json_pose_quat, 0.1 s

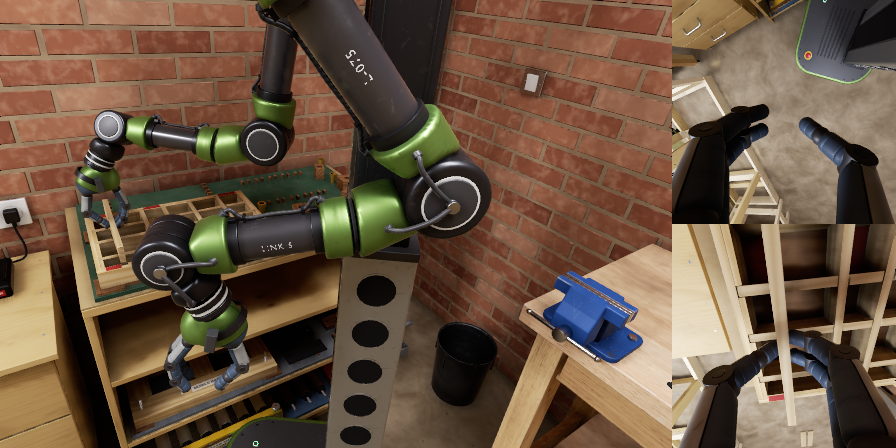R 507 -215 963, -6 -5 -100, -82 -57 8, 5, tips 0 -12 144, 12 10 146, -12 11 146. L 134 228 970, 20 3 -98, -97 -15 -21, 32, tips 0 25 145, 12 -24 146, -12 -24 146. Base. Camera -56 673 1513, 1 -87 -49, -100 -6 7
{"right": {"position": [0.507, -0.215, 0.963], "rotation": [0.036, 0.885, -0.463, -0.017], "gripper": 0.005, "thumb": [0.000, -0.012, 0.144], "index": [0.012, 0.010, 0.146], "middle": [-0.012, 0.011, 0.146]}, "left": {"position": [0.134, 0.228, 0.970], "rotation": [0.078, -0.754, 0.649, -0.068], "gripper": 0.032, "thumb": [0.000, 0.025, 0.145], "index": [0.012, -0.024, 0.146], "middle": [-0.012, -0.024, 0.146]}, "base": [0.000, 0.000, 0.000]}

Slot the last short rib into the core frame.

{"right": {"position": [0.508, -0.217, 0.961], "gripper": 0.000, "thumb": [0.000, 0.017, 0.126], "index": [0.012, -0.016, 0.132], "middle": [-0.012, -0.015, 0.133]}, "left": {"position": [0.134, 0.229, 0.970]}}
